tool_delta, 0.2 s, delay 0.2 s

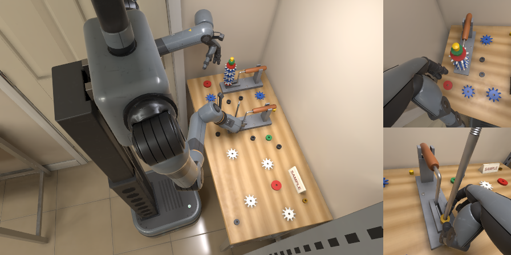R 186 1088 629, 13 90 41, 88 9 -47, 5, tips 17 30 107, 25 59 109, 6 44 65, -13 42 58. L 75 912 850, -15 87 -47, -51 -48 -72, 96, tips 17 13 122, 29 -106 123, 6 -107 125, -18 -107 121. Base. Camera 1129, -1 87 49, 100 2 0

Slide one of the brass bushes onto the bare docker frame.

R500500500500500500505t500496500i500504500m500500501r500500501 L500500500 B500500500
